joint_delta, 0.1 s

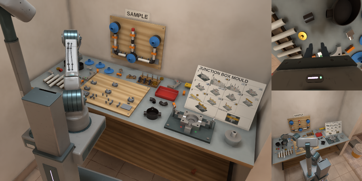R joints -28 53 4 70 -4 57 -35, 608 327 922, 0 0 -100, 93 -36 0, 28. Torso joints 557. Base. Camera -752 -588 1868, 78 24 -58, 32 -95 4

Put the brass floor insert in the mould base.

R484487500517500496517501
